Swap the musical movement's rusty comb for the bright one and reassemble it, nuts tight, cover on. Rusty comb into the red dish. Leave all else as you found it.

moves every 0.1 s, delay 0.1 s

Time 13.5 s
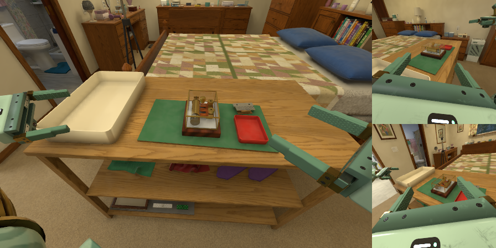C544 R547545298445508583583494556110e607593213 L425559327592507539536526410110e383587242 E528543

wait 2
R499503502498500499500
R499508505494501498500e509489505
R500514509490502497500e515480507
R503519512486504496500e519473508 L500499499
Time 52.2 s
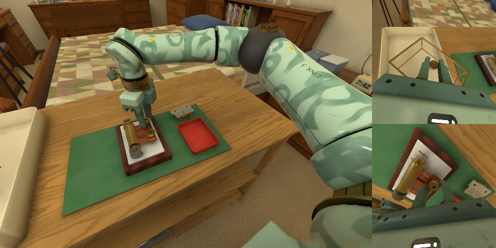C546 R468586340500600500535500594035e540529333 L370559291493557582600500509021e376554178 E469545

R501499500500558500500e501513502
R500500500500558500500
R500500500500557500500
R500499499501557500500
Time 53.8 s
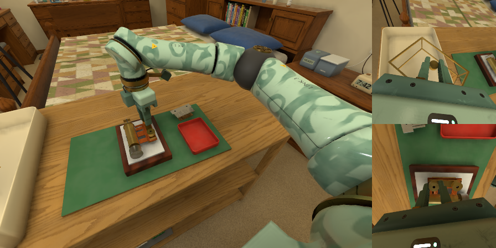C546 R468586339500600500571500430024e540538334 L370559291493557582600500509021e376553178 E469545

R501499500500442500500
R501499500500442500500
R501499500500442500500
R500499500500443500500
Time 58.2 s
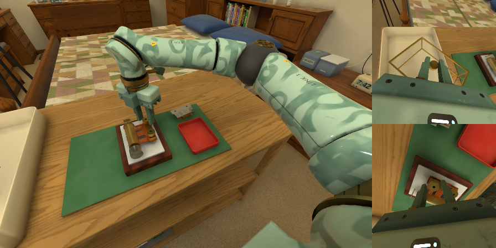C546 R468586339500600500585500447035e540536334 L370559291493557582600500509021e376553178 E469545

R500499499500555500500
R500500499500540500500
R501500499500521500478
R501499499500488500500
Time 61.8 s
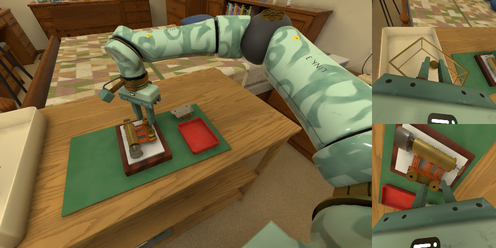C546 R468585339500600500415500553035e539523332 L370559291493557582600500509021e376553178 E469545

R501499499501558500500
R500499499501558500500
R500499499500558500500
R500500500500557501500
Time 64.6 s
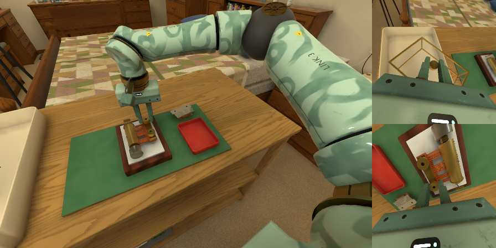C546 R468585339500600500404500474022e539520331 L370559291493557582600500509021e376553178 E469545

R501498500
hold
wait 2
R501497500
R501495500
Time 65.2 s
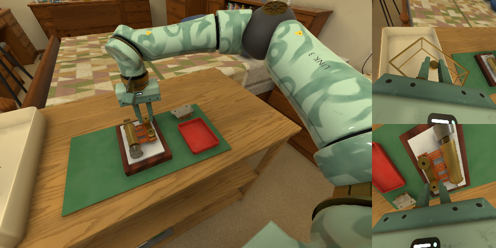C546 R468585339500600500404500473022e539520331 L370559291493557582600500509021e376553178 E469545

R500492500
R500491499501501500500
R499488497500509500500
R495486495500518500500
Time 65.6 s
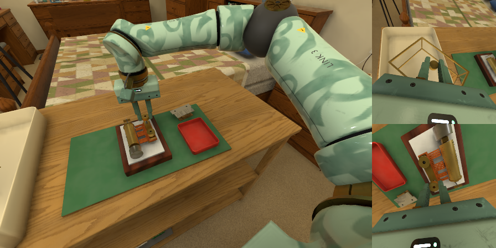C546 R468582339500600500403500475022e539519331 L370559291493557582600500509021e376553178 E469545

R487488488500527500500
R479494480500532500500e480503496
R474498476500535500500
R473499476500536500500
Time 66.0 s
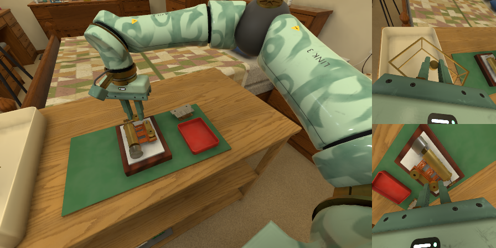C546 R461578334500600500401500515022e534518329 L370559291493557582600500509021e376553178 E469545

R472500474500536500500
R472502474500536500500
R473505476501536501500
R477510479501536501500
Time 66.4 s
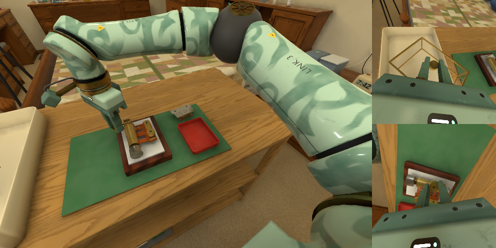C546 R449579323501600499422501562022e522520325 L370559291493557582600500509021e376553178 E469545

R481515482500536501500
R484519485500536501500
R487525488500536500500
R490529490500535500500
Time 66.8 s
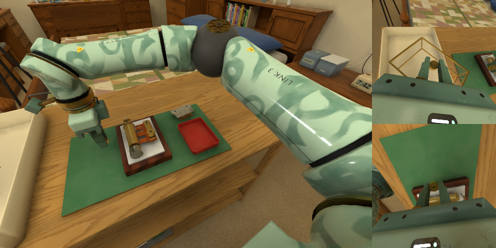C546 R441586316500600500464500593022e514525322 L370559291493557582600500509021e376553178 E469545

R493530492500533501500
R496528496501531501500
R498523498500525500500e497521499
R500517499500518500517
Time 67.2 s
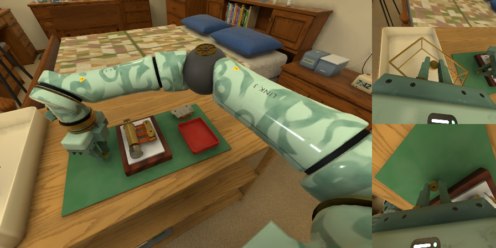C546 R438598314500600500510500600022e510534321 L370559291493557582600500509021e376553178 E469545

R501509499500510500500
R501503499
hold
hold
hold
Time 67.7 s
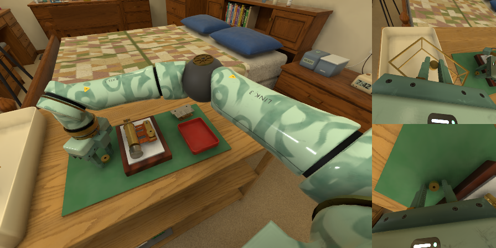C546 R438602314500600500522500598039e510539321 L370559291493557582600500509021e376553178 E469545

hold
hold
R501499500
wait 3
R501489500500511500500
R501478500500523500500
R502469500501534500500
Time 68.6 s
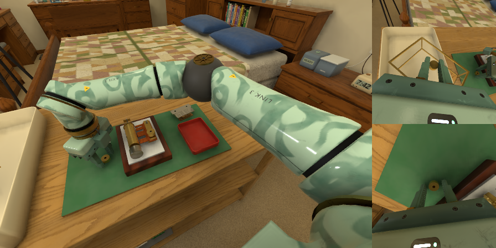C546 R439601314500600499527500596039e510538321 L370559291493557582600500509021e376553178 E469545

R504465501501542500500
R509466503500546500500
R513470504500547500496
R518476506500547500500
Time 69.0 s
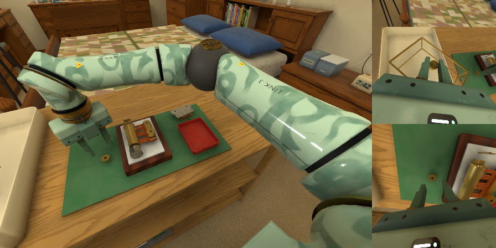C546 R440587315500600500575500566039e512532322 L370559291493557582600500509021e376553178 E469545

R523481508500547500500
R529487510500547500500e527504514
R533493512500546500500
R537497513500546500500
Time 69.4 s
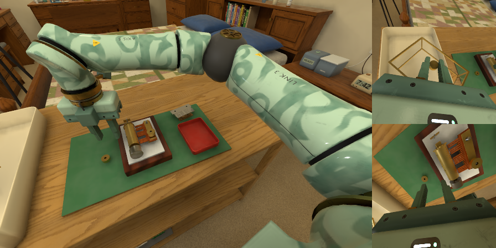C546 R449579318499600500600501504035e521530327 L370559291493557582600500509021e376553178 E469545

R540500514499547499500
R540501514499546499500
R537501513500543499500
R529501509500533499500
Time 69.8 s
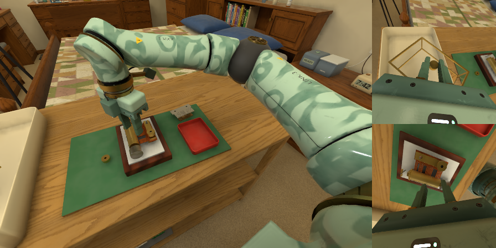C546 R465579324499600500580501441035e536534333 L370559291493557582600500509021e376553178 E469545

R519500506500522500500
R509500503500510500500
hold
hold
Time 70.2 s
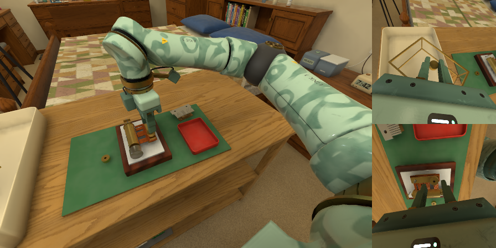C546 R474579327499600500555501416035e545537334 L370559291493557582600500509021e376553178 E469545

hold
hold
R501499499
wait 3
R500506500500502500500
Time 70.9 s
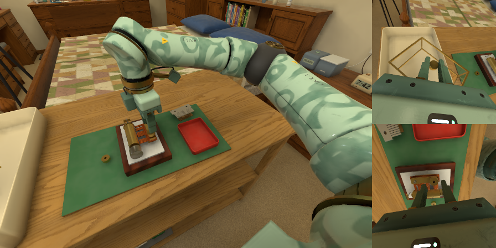C546 R474579327500600500555500417035e545537334 L370559291493557582600500509021e376554178 E469545

R500513499500503500500
R500515499500503500500
R500512499500503500500
R501510499500503500500
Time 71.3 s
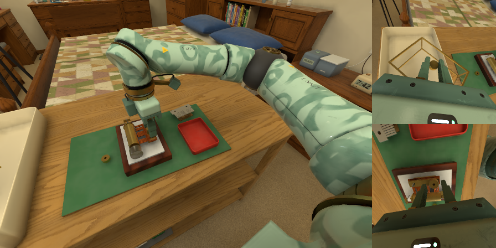C546 R474584327500600500552500414035e545540334 L370559291493557582600500509021e376553178 E469545

R501507499500503500500
hold
hold
hold
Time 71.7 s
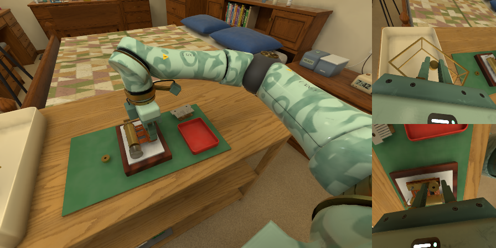C546 R474587327500600500549500413035e545542334 L370559291493557582600500509021e376553178 E469545

R500499500500500500478
hold
hold
hold
R501500499500487500500
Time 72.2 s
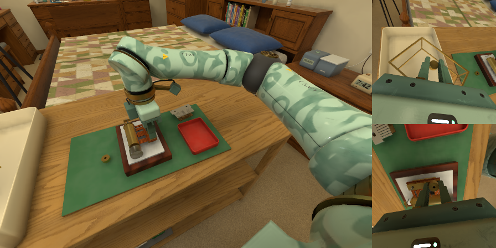C546 R474587327500600500549500413024e545542334 L370559291493557582600500509021e376554178 E469545

R501500499500465500500
R501500499500449500500
R501500499500443500500
R501500499500442500500
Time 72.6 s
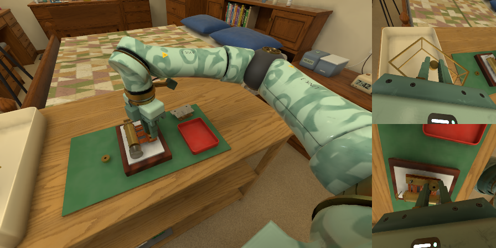C546 R474587327500600500580500440024e545539334 L370559291493557582600500509021e376554178 E469545

R501500499500442500500
R501500499500443500500
R501500499500443500500
R501500499500443500500
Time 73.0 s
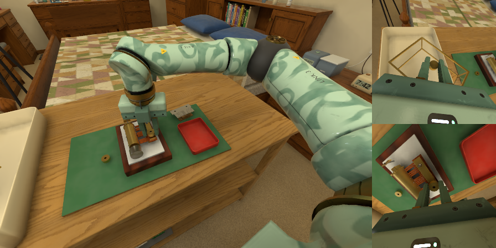C546 R474587327500600500598500520024e545534334 L370559291493557582600500509021e376554178 E469545

R501500499500443500500
R501500499500442500500
R501500499500442500500
R501500499500442500500
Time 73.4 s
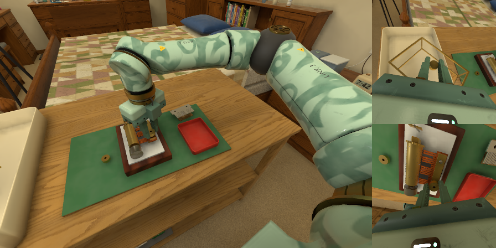C546 R474587327500600500551500586024e546529334 L370559291493557582600500509021e376554178 E469545

R501500499500442500500
R501500499500442500500
R501500499500442500500
R501500499500443500500
